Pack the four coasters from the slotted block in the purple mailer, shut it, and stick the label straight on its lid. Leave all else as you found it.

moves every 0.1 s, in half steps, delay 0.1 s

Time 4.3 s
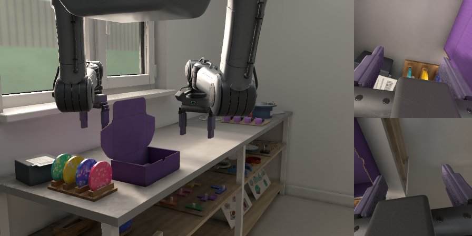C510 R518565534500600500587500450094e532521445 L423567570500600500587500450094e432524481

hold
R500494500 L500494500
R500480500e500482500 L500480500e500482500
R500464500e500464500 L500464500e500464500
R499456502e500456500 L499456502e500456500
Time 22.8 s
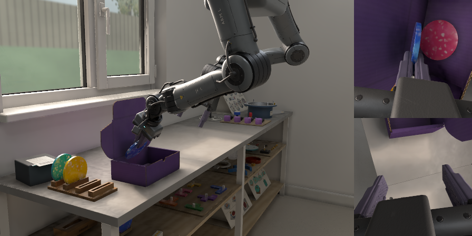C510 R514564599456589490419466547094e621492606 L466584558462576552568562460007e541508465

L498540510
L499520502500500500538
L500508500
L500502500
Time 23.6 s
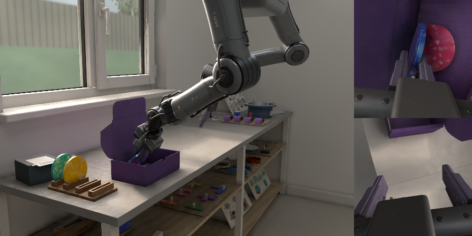C510 R514564599456589489419466547094e621492606 L466590560462576552568562460040e538509467

hold
hold
hold
L514516503493500486500
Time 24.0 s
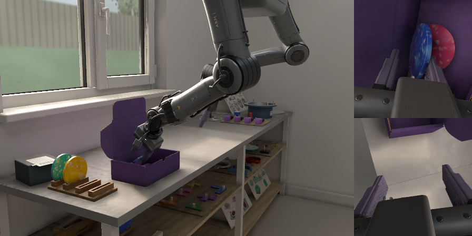C510 R514564599456589489419466547094e621492606 L466590560462576552568562460045e538509467

L526534506485500472500e494502536
L527536502482500469500
L522532494481500468500
L517534485481500468500
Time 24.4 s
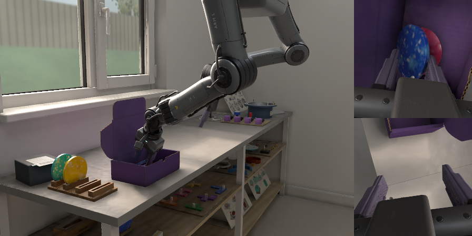C510 R514564599456589490419466547094e621492606 L471596560477587544578543455045e536510474

L513528488482500469491
L513498484489500480500
L511464479495500491500
L508434471498500499500
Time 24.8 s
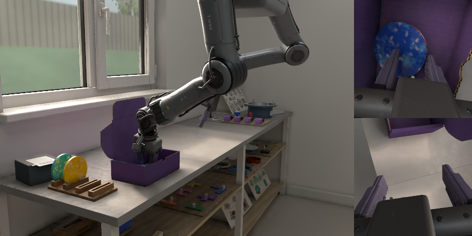C510 R514564599456589490419466547094e621492606 L474598557494594534584523451045e535510476

L498416469500500504500
L479422452496498505500
L460442434490498503500
L446462422487498501500
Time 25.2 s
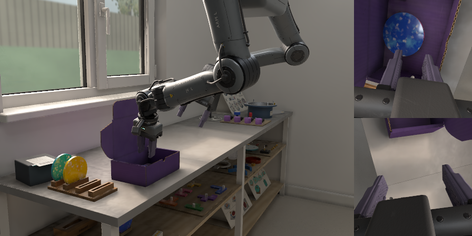C510 R514564599456589489419466547094e621492606 L470581545491595530584523451036e539509467

L440478415483498499500
L438484414481498499500
L435484415480496501500
L433484416480496501500
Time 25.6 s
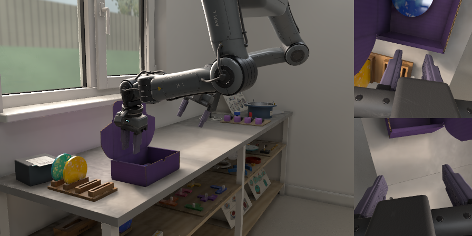C510 R514564599456589489419466547094e621492606 L459577529491598519585517450036e533510463

L428484423481498499500
L418486453484500496500
L407490485487498495500
L403494514490500494500
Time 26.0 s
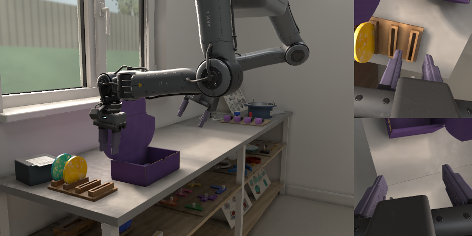C510 R514564599456589489419466547094e621492606 L442574515493600506586509449036e520512467

L406498533492500493500
L408500544495500491500
L415498543496500494500
L448498526497500497500
